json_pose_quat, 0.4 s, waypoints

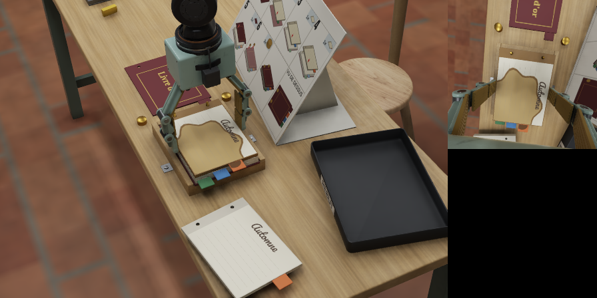R 833 -372 62, 0 0 -100, -100 1 0, 143. Camera 1245 753 1130, -27 -68 -68, -91 41 -5
{"arm": {"position": [0.833, -0.372, 0.062], "rotation": [0.000, -0.705, 0.709, 0.001], "gripper": 0.143}}

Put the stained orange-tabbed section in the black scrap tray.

{"arm": {"position": [0.829, -0.360, 0.104], "rotation": [0.000, -0.704, 0.711, 0.001], "gripper": 0.131}}
